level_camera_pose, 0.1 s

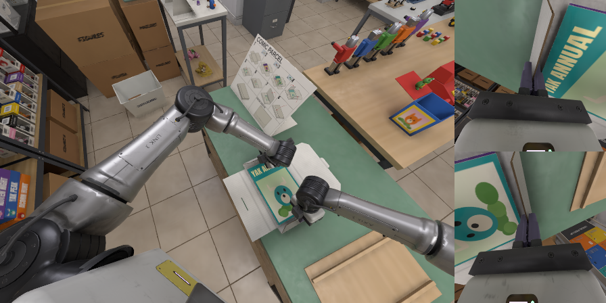R 282 617 25, 17 92 -35, 40 -39 -83, 1. L 161 632 278, -17 92 35, 40 39 -83, 1. Base. Camera 1527, 0 90 43, 100 0 0
R570654256517592465540461417001 L540658320483592535540539417001 B500500500

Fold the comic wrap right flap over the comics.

R570656256518591462539458418000 L540660320482591538539543418000
